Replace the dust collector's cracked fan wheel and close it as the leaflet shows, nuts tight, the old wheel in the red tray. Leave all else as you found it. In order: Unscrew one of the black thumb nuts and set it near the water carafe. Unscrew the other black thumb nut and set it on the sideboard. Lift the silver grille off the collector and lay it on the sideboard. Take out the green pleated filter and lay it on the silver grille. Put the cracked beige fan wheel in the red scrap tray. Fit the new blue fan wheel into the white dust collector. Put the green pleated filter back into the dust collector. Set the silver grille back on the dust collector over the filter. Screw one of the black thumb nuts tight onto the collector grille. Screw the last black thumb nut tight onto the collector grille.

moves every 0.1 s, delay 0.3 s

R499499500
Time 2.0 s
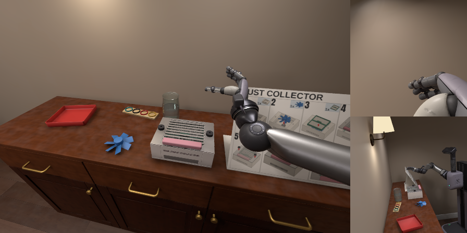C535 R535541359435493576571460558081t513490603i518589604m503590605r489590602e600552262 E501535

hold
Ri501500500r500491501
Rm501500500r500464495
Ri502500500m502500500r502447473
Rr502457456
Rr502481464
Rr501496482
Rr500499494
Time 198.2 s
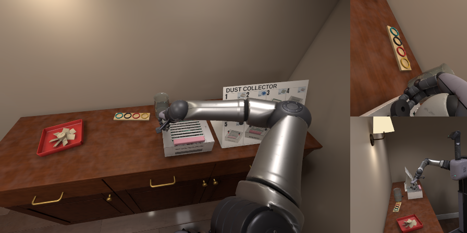C546 R490629358500600500447500584019t513523604i520555605m505553605r491536547e572568315 E467546

R499505499
R499505499
R499505499m500495498
Rt501512497i499493498m500494498
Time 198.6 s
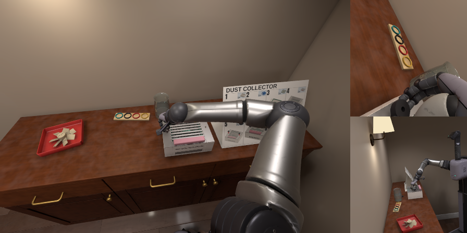C546 R490632358500600500446500584019t513523604i520555605m505554605r491536547e572568315 E467546

Rt501514496i499492498
R500504500t501516496m500493498
hold
Ri499491498
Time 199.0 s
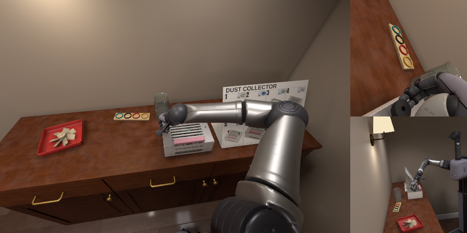C546 R490632359500600500446500584019t513523604i519555605m505553604r491536547e571568316 E467546

R500503500
R500497500
R500490500
R500485499
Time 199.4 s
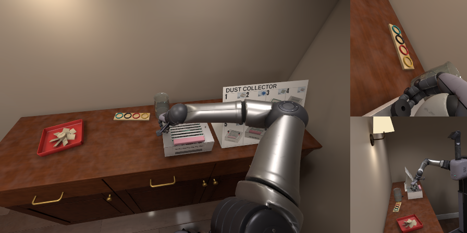C545 R490632359500600500446500584018t513523604i520555605m505553605r491536547e571568316 E467546

R499481499
R499486498
hold
hold
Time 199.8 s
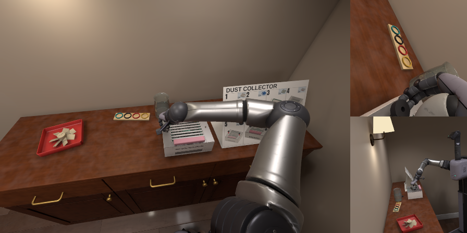C546 R490630358500600500447500585019t513523605i520555605m505553605r491536547e572568315 E467546

hold
R500503501
R500507501
R500510501
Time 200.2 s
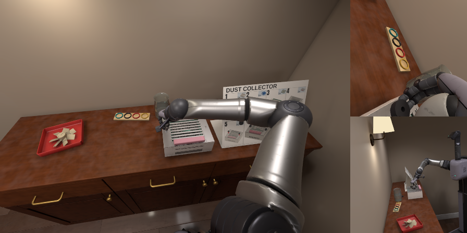C546 R490627358500600500446500584019t513523605i520555605m505553605r491536547e572567314 E467546

R499510500
R499508500
R499506499
R499505499
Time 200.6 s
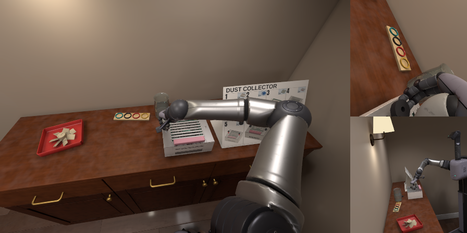C546 R490629359500600500446500584019t513523605i520555605m505553605r491536547e572568315 E467546

R500505499
R500505499
R500505499
R500505499
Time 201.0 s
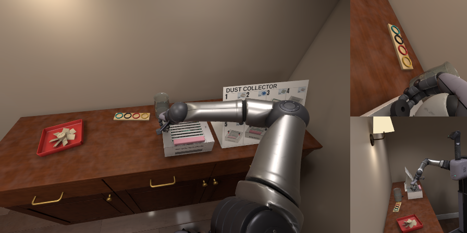C546 R490631359500600500446500584019t513523605i520555605m505553605r491536547e572568315 E467546

hold
hold
R500498500
R500491500
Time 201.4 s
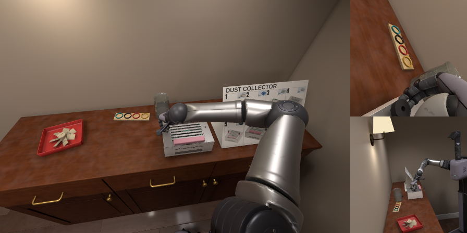C546 R490632359500600500446500584018t513523605i520555605m505553605r491536547e571568316 E467546

R500485500
R500481499
R499485498
hold
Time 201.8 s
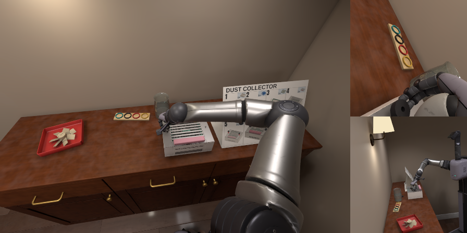C546 R490631359500600500446500584019t513523605i520555605m505553605r491536547e572568315 E467546

hold
hold
hold
hold
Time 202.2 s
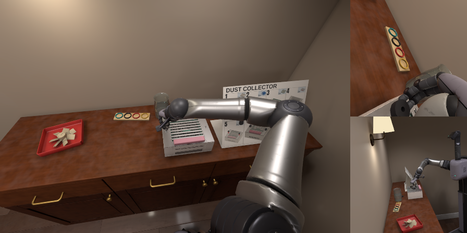C546 R490627359500600500447500585019t513523605i520555605m505553605r491536547e572567315 E467546

R500504497
R499508496
R499510496
R499509498
R500508499
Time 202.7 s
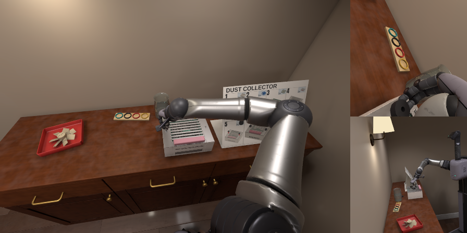C546 R490627358500600500446500584019t513523605i520555605m505553605r491536547e572567314 E467546

R500507499
R499505499
R499505499
R499505499
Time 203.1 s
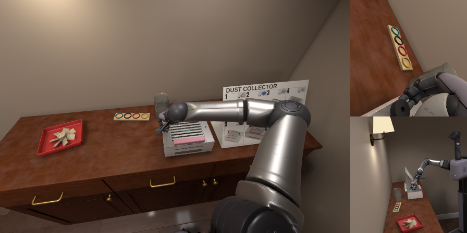C546 R490631358500600500446500584019t513523605i520555605m505553605r491536547e572568315 E467546

R500505499e501505500
R500505500
hold
hold
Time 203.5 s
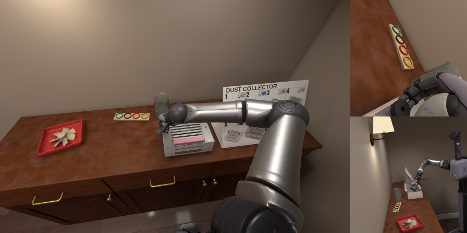C546 R490632358500600500446500584018t513523605i520555605m505553605r491536547e571568315 E467546

hold
R501497500
R501490500
R500484500
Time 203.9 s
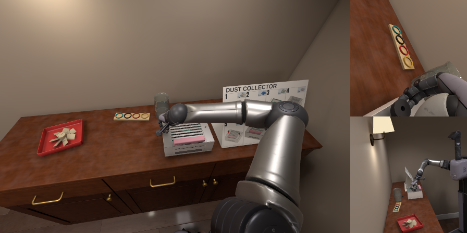C545 R490632358500600500446500584018t513523605i520555605m505553605r491536547e572569316 E467546

R499481499
R499486498
hold
hold
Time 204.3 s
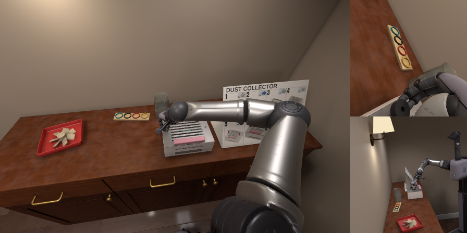C546 R490628358500600500446500584019t513523605i520555605m505553605r491536547e572568314 E467546

hold
R502503501
R505508501
R505510501
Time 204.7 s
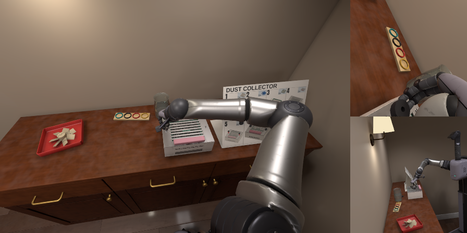C546 R490626358500600500446500584019t513523605i520555605m505553605r491536547e573567314 E467546

R503510500
R500508500
R499507499
R499505499
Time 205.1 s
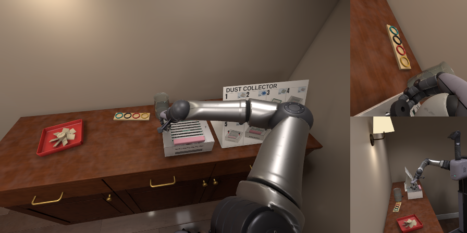C546 R491629359500600500446500584019t513523605i520555605m505553605r491536547e573568314 E467546

R499504499
R499505499
R499505499
hold
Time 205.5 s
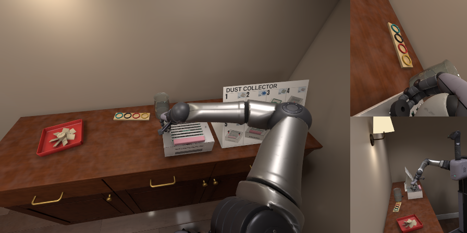C546 R491632359500600500446500584019t513523605i520555605m505553605r491536547e573569314 E467546

hold
hold
R500501499500502500500
R500501499500508500500
R500501499500527500500
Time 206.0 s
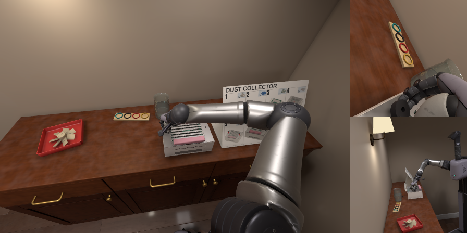C546 R491633359500600500446500584019t513523605i520554605m505553605r491536547e573569315 E467546

R499501498500549500500
R499501498500565500500e456488523
R499501498501571500500
R499500498501572500500
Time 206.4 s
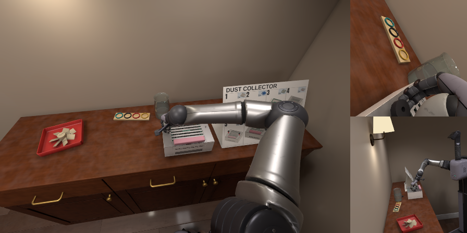C546 R491633359500600500462500593018t512523605i520554605m505553605r491536547e571568315 E467546

R499500498500573499500
R498500498500573499500e444503514
R498501498500573499500e447506510
R498501498500572499500e448499505
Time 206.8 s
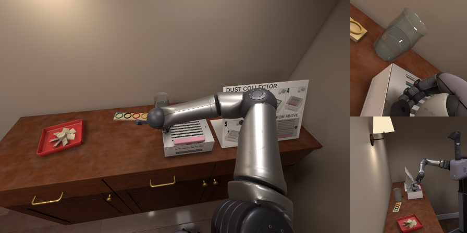C546 R492633358499600500553501585018t512523605i520554605m506553605r491536547e550564324 E467546

R497500498500572500500t504516495i498491497e453492500
R497500498500572500500e459494498
R497500499500572500500
R497500500500572500500
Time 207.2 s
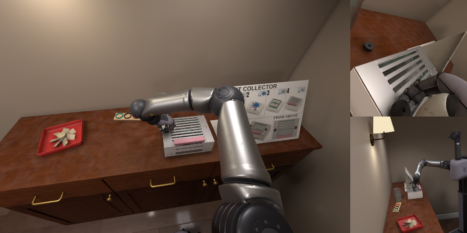C546 R491634358500600500599500514018t511523605i520554605m506553605r491536547e532564327 E467546

R497500500500572500500
R497500500500572501500
R497500500500572501500
R498500501500573501500
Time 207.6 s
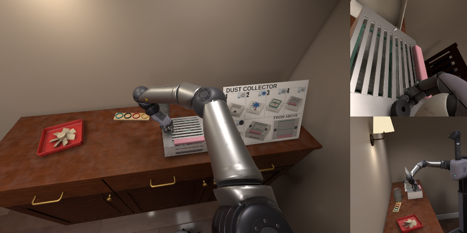C546 R491633358500600500575500434018t513523604i519555605m505553605r491536547e524567327 E467546

R498500501500573500500
R499500501500573500500
R499500501500572501500t500515496
R500500501500572501500
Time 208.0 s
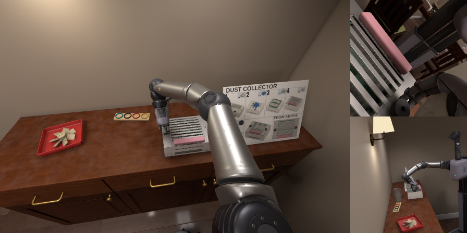C546 R490633358500600501509501400018t514523604i519555605m505553605r491536547e529570327 E467546

R500500501500573501500
R500500501500573501500
R500499501500571502500
R500499500500563502500
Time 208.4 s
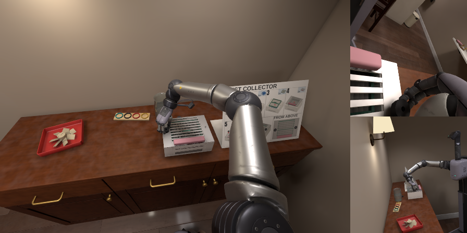C546 R491633359501600501430501428018t513523605i519555605m505553605r491536547e548568326 E467546

R500500500501555502500
R499500500501547502500e509472487
R499499500501533501500
R499499500500518501500
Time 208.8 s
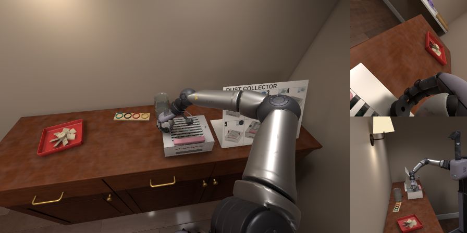C546 R491633359501600500400501502018t513523605i519555605m505553605r491536547e567565318 E467546

Rt501514496i499492498m500494498
Rt501512497i500494498m500496498
Rt501514496i500493498m500495498
Rt501512497i499494498
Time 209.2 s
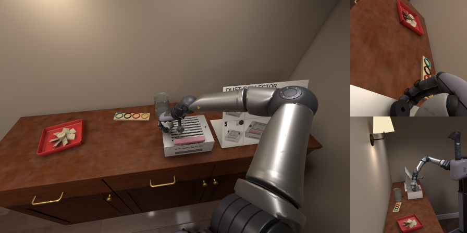C546 R491633359500600500408500538019t512522605i519554605m506553605r491536547e568557314 E467546

R499499499500499500500t500505499i499497499m500498499
R498499498500498500500t500499500i499500500m500501500
R498499498500495500500t500498500i500502500m500502500
R499500498500491500500t500497500i500503500m500503500
R499500498500479500500t500497500i500505500m500504500
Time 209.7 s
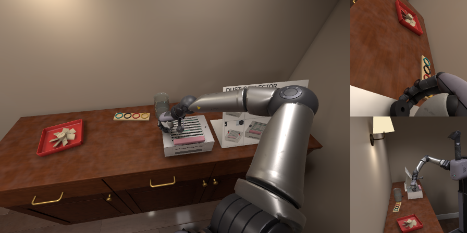C546 R491633359500600500407500538020t512522605i519555605m506553605r491536547e568557314 E467546

R500500499500466499500t500495499i500506500m500507500r500499503
R500499499500454500500t500497499r501498505
R500499500500444500500t500498500r501498506
R499499499500435501500r500499505
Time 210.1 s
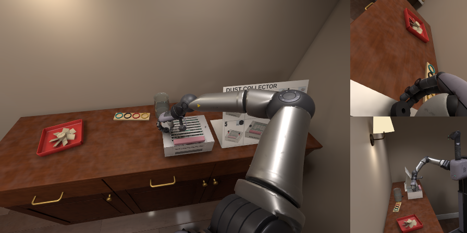C546 R491633358501600500401501517029t512517605i519560605m506558605r491536547e569562316 E467546

R498499499500430501500
R497499498500429501500t501501500i501500500r500500502
R498499498500429500500
R499499498500429499500
